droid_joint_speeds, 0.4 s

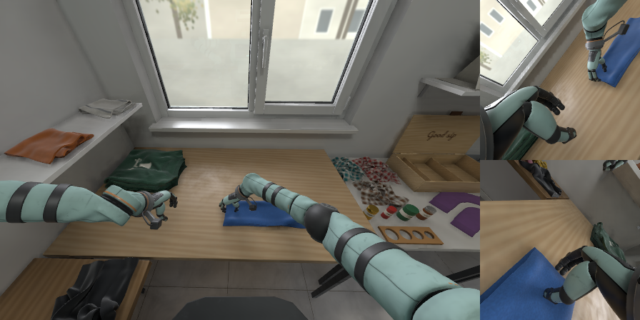R joints 57 7 -61 40 108 -59 -50, 491 46 872, 0 1 -100, 3 100 1, 36, tips 13 15 105, 18 64 105, 3 64 105. L joints 81 83 -105 137 47 -58 102, 377 237 1052, 0 0 -100, -98 21 0, 36, tips 13 -15 105, 18 -64 105, 3 -64 105. Torso joints 391. Base. Head 0 40. Camera 86 2 1532, 75 0 -66, 0 -100 0

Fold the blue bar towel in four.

[0.00, -0.09, 0.05, -0.19, 0.03, 0.00, -0.14, 0.55, -0.002, 0.003, -0.001, 0.000, 0.000, 0.000, 0.000, 0.000, 0.000, 0.00, -0.01, 0.00, -0.01, 0.01, 0.01, -0.01, 0.55, 0.000, 0.000, 0.000, 0.000, 0.000, 0.000, 0.000, 0.000, 0.000, 0.000, 0.000, 0.000, 0.000, 0.00, 0.00]
